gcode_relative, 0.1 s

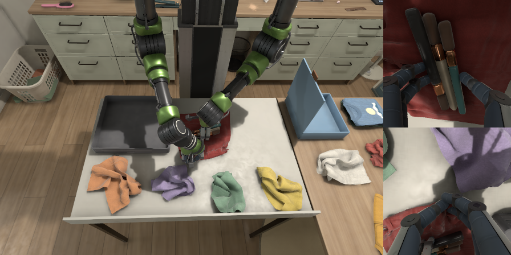R 391 -72 34, 0 0 -100, 0 -100 0, 0, tips 0 -5 145, 12 -1 146, -12 5 147. L 238 -11 19, 1 0 -100, -100 -1 -1, 51, tips 0 29 145, 12 -43 147, -12 -34 147. Base. Camera 780 -110 868, -55 4 -83, 3 100 3

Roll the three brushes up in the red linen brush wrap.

T2 G91 G1 X-0.3 Y0.1 Z0.4 A0.0 B0.0 C0.0 S36.2
